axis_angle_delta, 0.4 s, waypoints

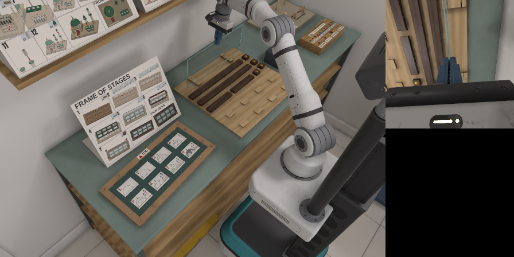R 705 -221 201, 0 13 -99, 100 0 0, 1. Base. Camera -80 797 1129, 42 -46 -78, -72 -69 2

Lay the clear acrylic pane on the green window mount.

position: -4.8 8.8 1.6; rotation: -0.30 0.63 0.72 23.4; gripper: 0.0
base: 0.0 0.0 0.0
